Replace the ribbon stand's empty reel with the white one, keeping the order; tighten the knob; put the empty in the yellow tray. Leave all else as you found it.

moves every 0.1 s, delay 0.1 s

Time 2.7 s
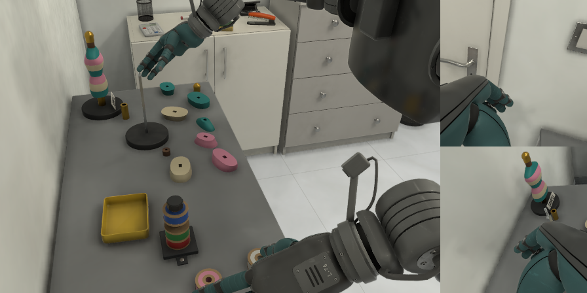C536 R458604466446554435449541576096t515488623i521606624m504606625r487607622e515576564 L505610327448571548572506569096t515512623i521394624m504394625r487393622e617635341

hold
R500499500 L500499500
R500495500e500495500 L500495500e500495500
R500489500e500489500 L500489500e500489500
R500483500e500482500 L500482500e501482500
R500479500e500479500 L500478500e500479500
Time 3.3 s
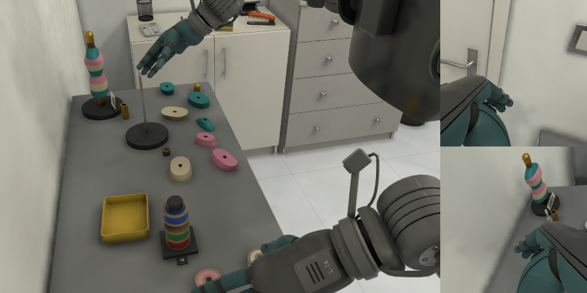C536 R458602466446554435449541576096t515488623i521606624m504606625r487607622e515574564 L506608327448571548572506569096t515512623i521394624m504394625r487393622e616633340

R500474500e500476500 L500474500e499476498
R500473500e500476500 L500473500e498476498
R500473500e500476500 L500474500e498476498
R500477500e500478500 L500477500e500478500
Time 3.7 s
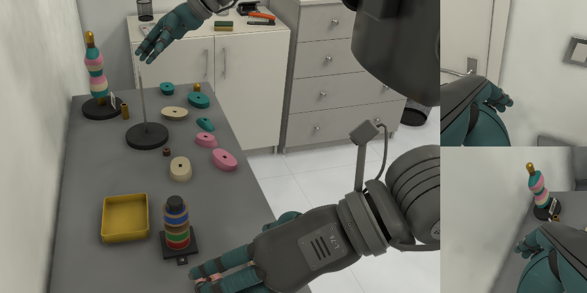C536 R458592466446554435449541576096t515488623i521606624m504606625r487607622e515565564 L506598327449571548572506569096t515512623i521394624m504394625r487393622e616624340

R500479500e500478500 L500479500e500478500
R500479500e500478500 L500478500e500478500
R500478500e500478500 L500478500e500478500
R500477500e500478500 L500478500e500478500
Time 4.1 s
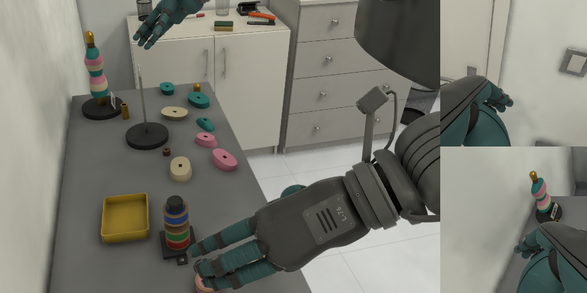C536 R458583466446554435449541576096t515488623i521606624m504606625r487607622e515556564 L506589327449571548572506569096t515512623i521394624m504394625r487393622e616615340

R500479500e500479500 L500479500e500479501
R500478500e500478500 L500478500e500478500
R500479500e500479500 L500479500e500478500
R500478500e500478500 L500478500e500478500
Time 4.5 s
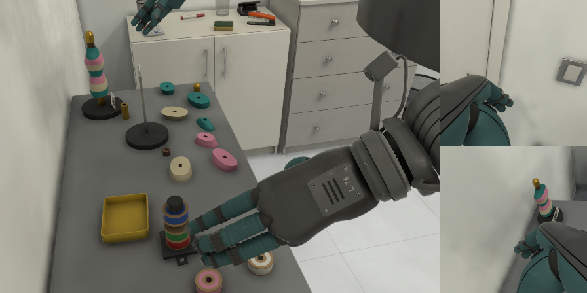C536 R458574466446554435449541576096t515488623i521606624m504606625r487607622e515547564 L506580327448571548572506569096t515512623i521394624m504394625r487393622e616606340

R500479500e500478500 L500478500e500478500
R500478500e500478500 L500478500e500478500
R500479500e500479500 L500479500e500479501
R500479500e500478500 L500479500e500478501
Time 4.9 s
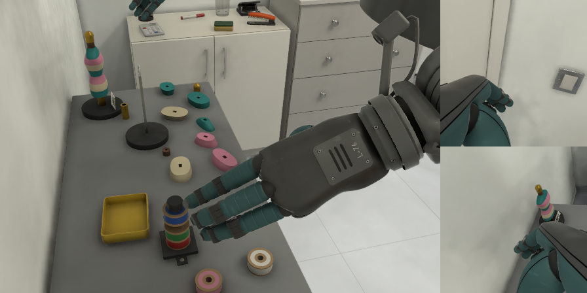C536 R458565466446554435449541576096t515488623i521606624m504606625r487607622e515539564 L506571327448571548572506569096t515512623i521394624m504394625r487393622e616597340

R500477500e500477500 L500477500e500477500
R499477500e500477500 L500477500e500477500
R500479500e500478500 L500479500e501478501
R500483500e500479500 L500483500e502479503
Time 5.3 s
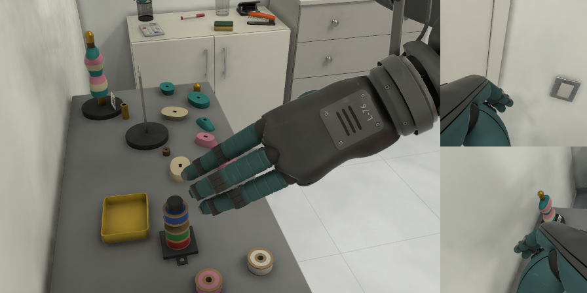C536 R458556466446554435449541576096t515488623i521606624m504606625r487607622e515530564 L506562327448571548572506569096t515512623i521394624m504394625r487393622e616588340

R500488500e500484500 L500488500e503484503
R500494500e500491500 L500494500e501491502
hold
hold
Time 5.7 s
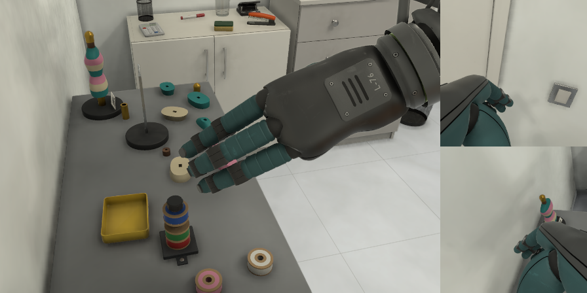C536 R458551466446554435449541576096t515488623i521606624m504606625r487607622e515523564 L506557327448571548572506569096t515512623i521394624m504394625r487393622e617582341

hold
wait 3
R501501499499500499500
R502503497497500497500
R505507494495500495500
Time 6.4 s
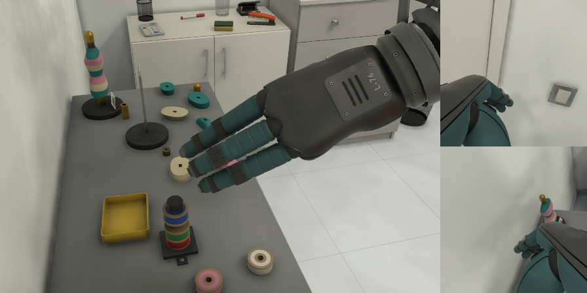C536 R458551466446554435449541576096t515488623i521606624m504606625r487607622e515523564 L506557327448571548572506569096t515512623i521394624m504394625r487393622e617582341

R508511490492500492500
R511514486489500489500
R514516483486500486500e500513497
R517517480484501484500e500515497
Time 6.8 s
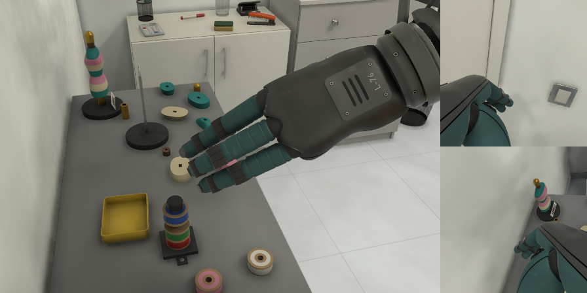C536 R461555462452552430455554571096t515488623i521606624m504606625r487607622e515525563 L506557327448571548572506569096t515512623i521394624m504394625r487393622e617582341

R521518478481502480500e501516497
R524517476479503477500e502516498
R527516474477505474500e503519499
R529513472475507471500e504520499
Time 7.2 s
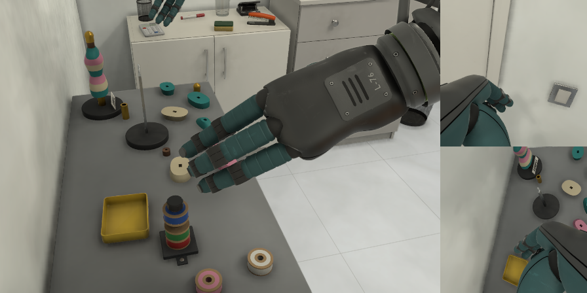C536 R470562453462545419474579556096t515488623i521606624m504606625r487607622e516531563 L506557327448571548572506569096t515512623i521394624m504394625r487393622e617582341

R531508472473508468500e506522499
R531503473472510464500e508523499
R530498474472512461500e509525499
R526492475471514458500e511525499
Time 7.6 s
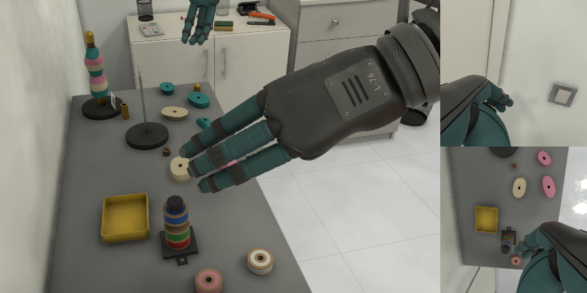C536 R482565442469529410519595524096t515488623i521606624m504606625r487607622e518540562 L506557327448571548572506569096t515512623i521394624m504394625r487393622e617582341

R522488478471516455500e514528500
R516482482471517452500e516527500
R511478485471517450500e518528500
R504474489470517449500e520529499
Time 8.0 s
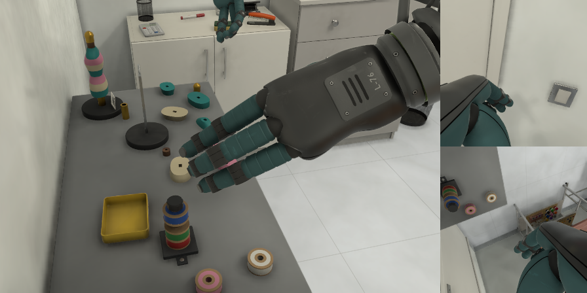C536 R491560433461515409572566480096t515488623i521606624m504606625r487607622e523550562 L506557327448571548572506569096t515512623i521394624m504394625r487393622e617582341

R497473493469516449500e523532497
R490474497468516451500
R483478500468516453500
R477485506469518455500e532538488
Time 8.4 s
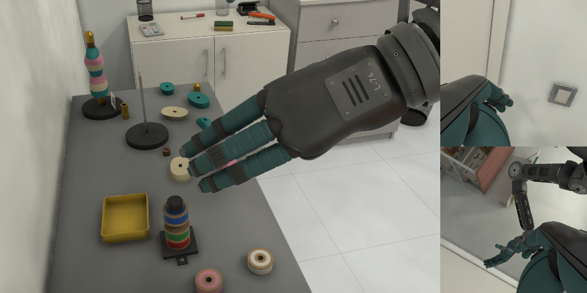C536 R490549429449511415585491448096t515488623i521606624m504606625r487607622e531562561 L506557327448571548572506569096t515512623i521394624m504394625r487393622e617582341

R471495512470519456500e536537486
R468507518473521457500e540536485
R467522523476522457500e545535482
R470536527480522457500
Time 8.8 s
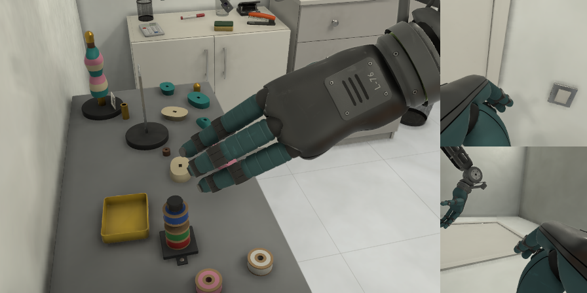C536 R479547434435516425543426448096t515488623i521606624m504606625r487607622e545576556 L506557327448571548572506569096t515512623i521394624m504394625r487393622e617582341

R475549531483521457500
R484560532486520457500e552523482
R494568531489518457500e553518482
R504572529491515458500e552513482
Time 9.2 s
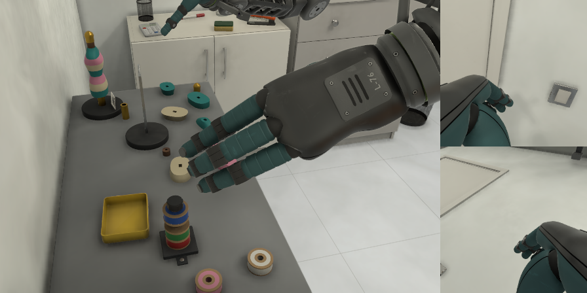C536 R468566446432541439477409465096t515488623i521606624m504606625r487607622e564587550 L506557327448571548572506569096t515512623i521394624m504394625r487393622e617582341

R514571527492513460500e550508483
R522569525493511462500e548504484
R529564522494509464500e545501485
R534558518494507467500e541498486
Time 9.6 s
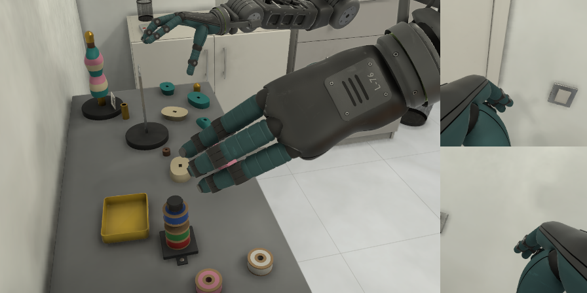C536 R474595458453568443426435483096t515488623i521606624m504606625r487607622e584591544 L506557327448571548572506569096t515512623i521394624m504394625r487393622e617582341

R537550515494506470500e538496488
R537543512495505473500e534495489
R535535510495503476500e529494490
R532529508496502480500e524494491
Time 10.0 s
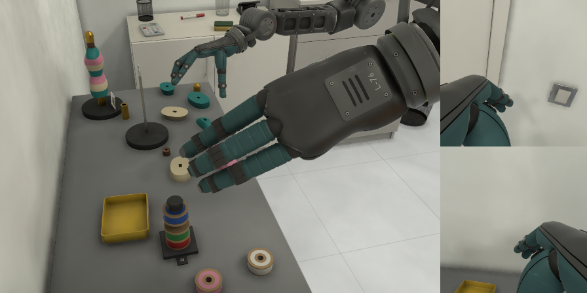C536 R489617464480578441404471495096t515488623i521606624m504606625r487607622e600589540 L506557327448571548572506569096t515512623i521394624m504394625r487393622e617582341

R528522506496502484500e520494493
R523517505497502487500e516495494
R516511503498501491500e511497496
R510507502499500494500e506498497
